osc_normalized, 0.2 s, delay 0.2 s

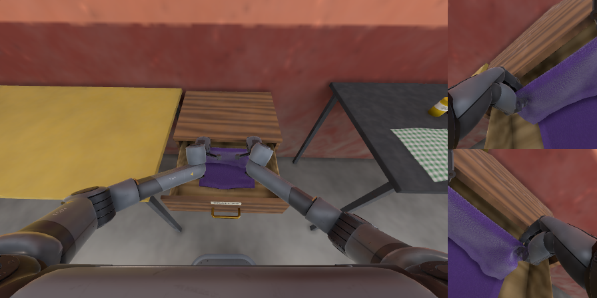R 632 -132 140, 19 -2 -98, 98 -2 19, 1, tips 17 43 121, 25 60 124, 6 61 124, -13 55 121. L 640 87 129, 19 0 -98, -98 3 -19, 0, tips 16 -44 121, 25 -59 125, 6 -59 125, -13 -53 121. Base. Head 0 53. Camera 125 0 821, 61 0 -80, 0 -100 0

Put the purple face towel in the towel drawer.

[-0.010, 0.001, -0.037, 0.000, 0.000, 0.000, 1.00, 0.000, 0.000, 0.000, 0.000, 0.000, 0.000, 0.000, 0.000, 0.000, 0.000, 0.000, 0.000, -0.010, 0.001, -0.033, 0.000, -0.006, -0.001, 1.00, 0.000, 0.000, 0.000, 0.000, 0.000, 0.000, 0.000, 0.000, 0.000, 0.000, 0.000, 0.000, 0.000, 0.000, 0.000, 0.000, 0.000]
